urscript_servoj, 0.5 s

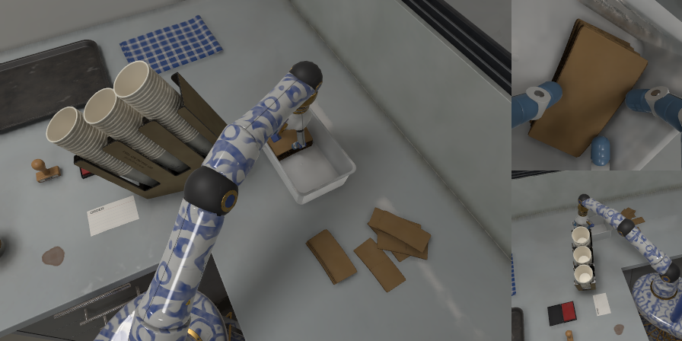R joints 2 51 -20 45 26 81 -65, 691 -67 57, 13 14 -98, 66 72 19, 58, tips 0 -42 146, 28 20 145, -28 20 145. Torso joints 461. Base. Camera 114 -208 831, 48 20 -86, 35 -94 -3
servoj([0.0323, 0.8987, -0.3551, 0.7851, 0.4491, 1.4112, -1.1309])
rq_move(151)
set_thumb([0.000, -0.042, 0.146])
set_index([0.028, 0.020, 0.145])
set_middle([-0.028, 0.020, 0.145])
set_torso([0.461])
set_base([0.000, 0.000, 0.0000])

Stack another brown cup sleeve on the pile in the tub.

rq_move(119)
set_thumb([0.000, -0.045, 0.146])
set_index([0.040, 0.023, 0.146])
set_middle([-0.041, 0.023, 0.147])
set_base([0.000, 0.000, 0.0002])
